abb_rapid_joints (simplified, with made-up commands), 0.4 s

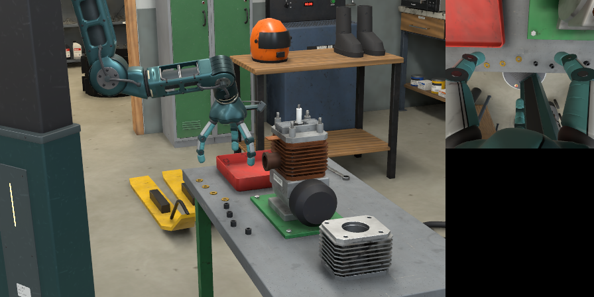R joints 51 3 94 39 -84 108, 346 -215 127, 1 1 -100, -93 -37 -1, 130, tips 0 -74 153, 64 37 153, -63 36 153. Torso joints 828. Base. Camera -1030 -1163 664, 78 55 -30, 57 -82 -3
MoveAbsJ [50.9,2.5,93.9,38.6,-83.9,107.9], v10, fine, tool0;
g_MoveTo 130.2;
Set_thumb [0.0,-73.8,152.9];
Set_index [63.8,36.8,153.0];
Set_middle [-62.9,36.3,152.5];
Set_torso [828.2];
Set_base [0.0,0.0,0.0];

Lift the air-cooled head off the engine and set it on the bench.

MoveAbsJ [50.8,3.0,99.3,36.9,-84.6,116.4], v80, fine, tool0;
g_MoveTo 102.5;
Set_thumb [0.0,-64.0,153.0];
Set_index [49.7,28.9,153.0];
Set_middle [-47.0,26.9,152.5];
